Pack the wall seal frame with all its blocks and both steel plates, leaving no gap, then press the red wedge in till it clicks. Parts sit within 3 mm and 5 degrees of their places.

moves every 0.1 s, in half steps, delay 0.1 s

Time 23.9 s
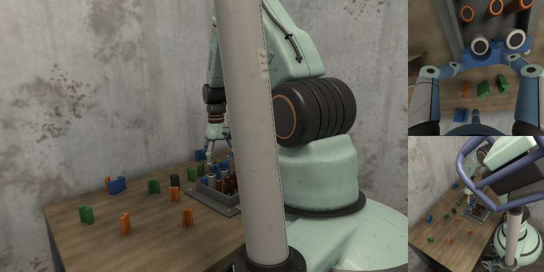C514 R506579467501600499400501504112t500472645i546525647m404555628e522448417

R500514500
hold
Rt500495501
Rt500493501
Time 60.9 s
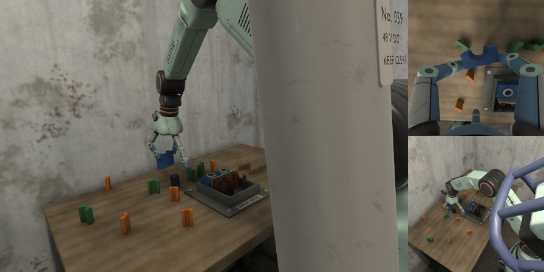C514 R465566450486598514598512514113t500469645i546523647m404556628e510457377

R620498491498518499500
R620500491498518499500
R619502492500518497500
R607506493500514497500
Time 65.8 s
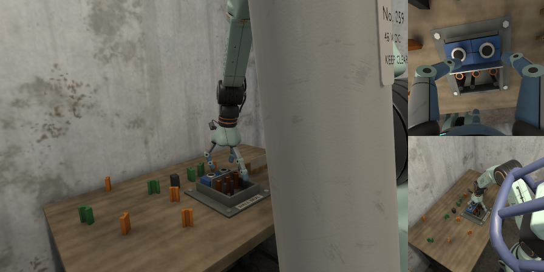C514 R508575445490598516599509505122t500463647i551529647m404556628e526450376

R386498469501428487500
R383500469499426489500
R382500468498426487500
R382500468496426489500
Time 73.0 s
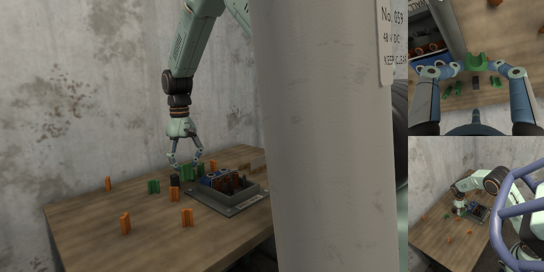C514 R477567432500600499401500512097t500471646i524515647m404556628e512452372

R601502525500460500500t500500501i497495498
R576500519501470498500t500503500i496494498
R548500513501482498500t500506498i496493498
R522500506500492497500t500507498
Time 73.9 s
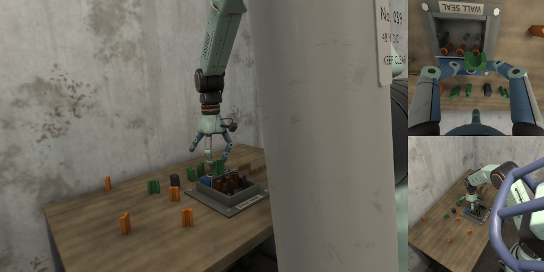C514 R501567438501600499402501480097t500468647i524514647m404556628e521450375

hold
hold
R498512499503500497500
R498524499507500495500
R496518505505500497500
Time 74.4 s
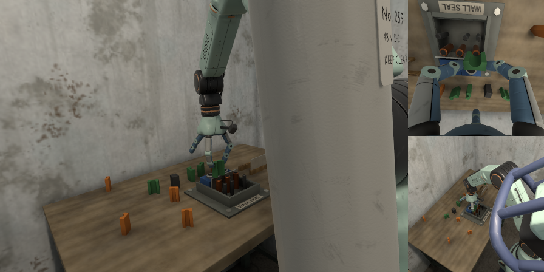C514 R501569439502600500402502480097t500468647i524514647m404556628e521450375

R492506509
R491500511
R492500509
R495502506
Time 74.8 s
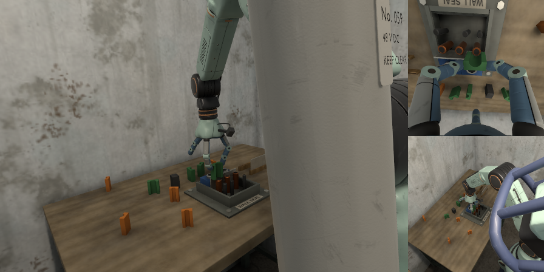C514 R499570440503600502402503480097t500468647i524514647m404556628e520452376

R499506502
R502512501
R503520500
R501528498
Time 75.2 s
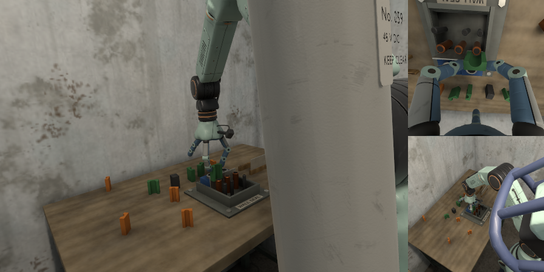C514 R499572441503600502402503480097t500468647i524514647m404556628e519453377

R500532500
R500530500
R500524500
R501514498t500502499i499499500
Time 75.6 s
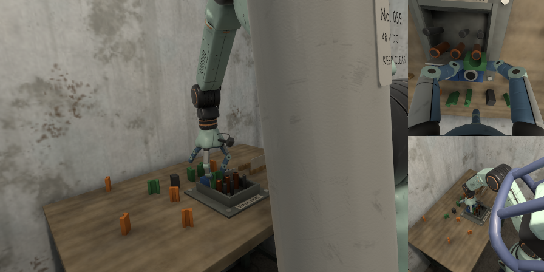C514 R499579441503600502402503480097t500469647i524514647m404556628e518456380

Rt500503498
Rt500504498i498498500
Rt500505498i497496499
Rt500506498i495493498
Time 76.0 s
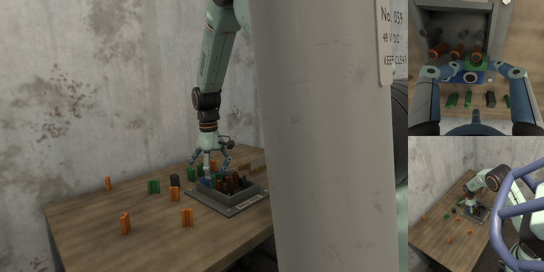C514 R499580441503600502402503480098t500469646i524516647m404556628e518457381

Rt500499499i503499499
Rt500495499i505500499
Rt500494499
Rt500493500i505502500
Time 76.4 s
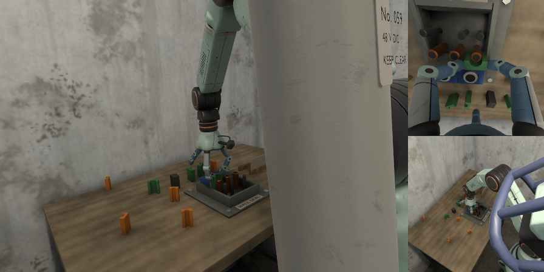C514 R499580441503600502402503480101t500467645i527515647m404556628e518457381

Rt500498501i504503501
Ri502502500
Rt500502501
hold
Rt500501500
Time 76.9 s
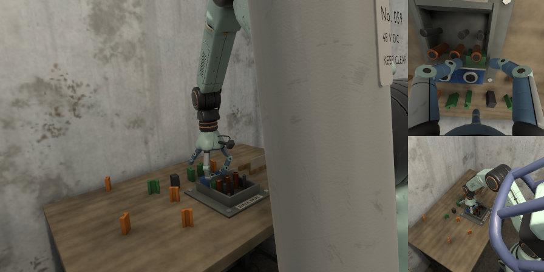C514 R499580441503600502402503480106t500464646i531517647m404556628e518457381

Rt500501500
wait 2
R497488500500504500500t500499500
R494476500500510500500
R487470502500530500500
R479472503502554501500
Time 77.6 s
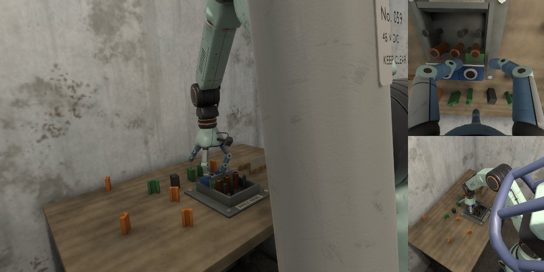C514 R498577441503600502401503487106t500464646i531518647m404556628e518455380

R469482505502576501500
R462494507502592501500
R461502505502598501500
R461502505503600503500
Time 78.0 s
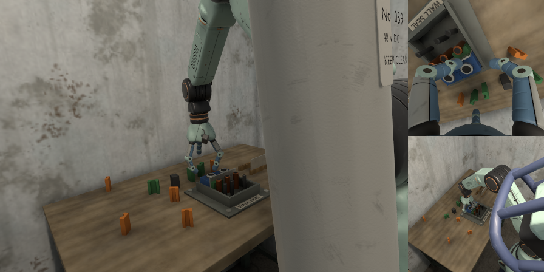C514 R491573442503600501411502546106t500464646i531518647m404556628e516456379

R461500505503602503500
R461500505502602501500
R459500507502602501500
R459500507502600501500
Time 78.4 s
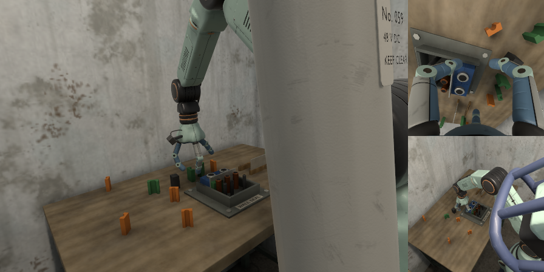C514 R483573443502600501468500595106t500464646i531518647m404556628e512458380

R459500507502602501500
R461500505502600501500
R461502505502600501500
R461500505502600501500
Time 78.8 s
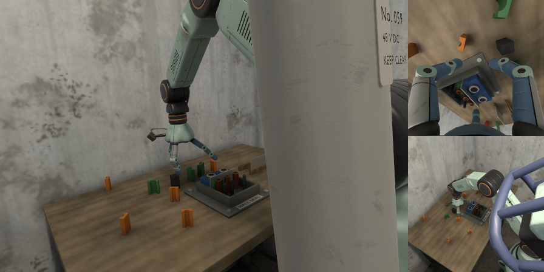C514 R475574444502600500534499594106t500464646i531518647m404556628e508462381

R461500505502602501500
R461500505502602501500
R461500505502600501500
R459502507500600500500
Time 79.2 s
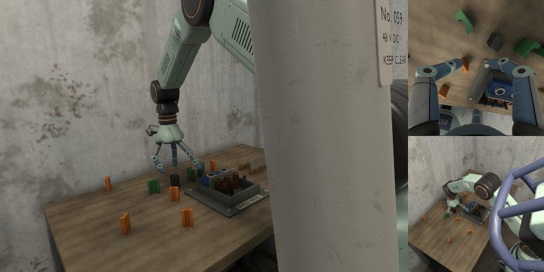C514 R465573445501600500593499536106t500464646i531518647m404556628e504466382

R459504507500596500500
R455506506500588500500
R449514506500566500500
R448524508503540500500
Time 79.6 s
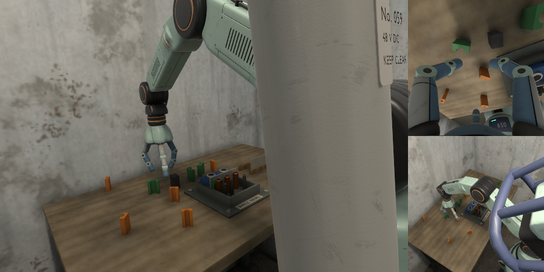C514 R455574446500600499595499469106t500464646i531518647m404556628e500471383

R457524507503518500500
R472516505500506500500
R486508501
hold
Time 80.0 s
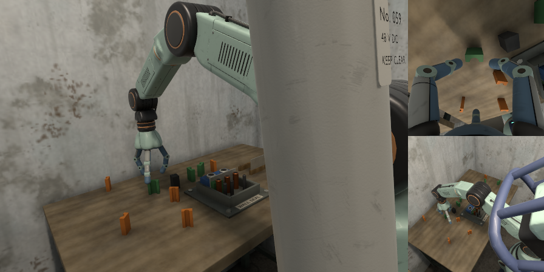C514 R447579447501600500590499457106t500464646i531518647m404556628e495479385

hold
hold
R500508497t500501500
R500516494500498503500
R498526493
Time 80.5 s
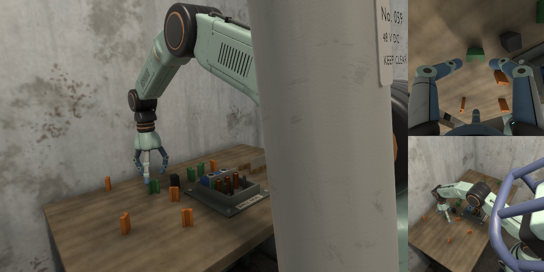C514 R447580447501600500590499457106t500464646i531518647m404556628e494479385

R500532494
R501530496
R501522498
R500510500
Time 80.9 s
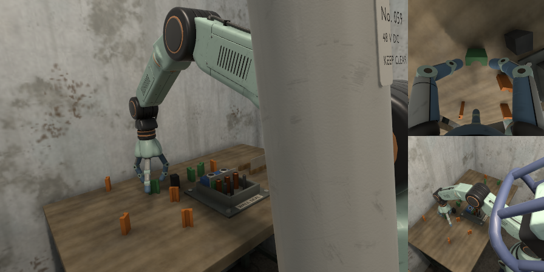C514 R447586446500600500591500458105t500465646i531518647m404556628e494481386

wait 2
R500500500
hold
Rt500506500i495497501
hold
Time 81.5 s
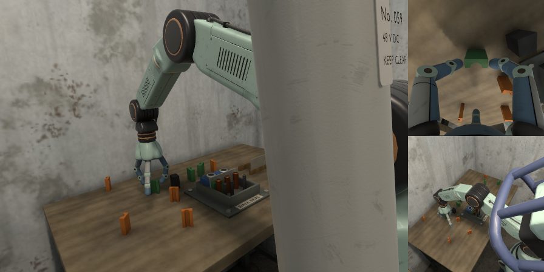C514 R447587446499600500591500458105t500465646i531518647m404556628e493482386

Ri495497500
Ri495497499
Rt500503499i492496498
Rt500504498
